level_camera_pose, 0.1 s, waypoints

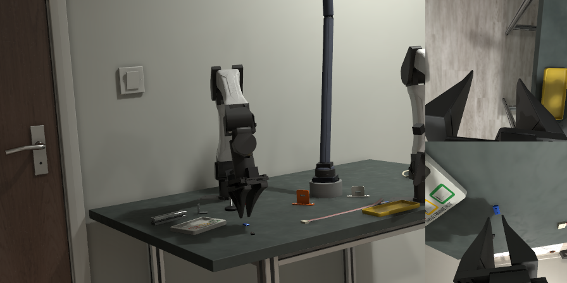R 56 423 1833, 9 97 -24, 91 2 42, 20. L 504 347 1703, -37 92 -15, -39 0 92, 75. Camera 1256, -1 12 99, 100 7 0
R514606708509597476591502542020 L626587676463592485461500592075

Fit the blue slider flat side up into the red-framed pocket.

R515609708510597477590501543020
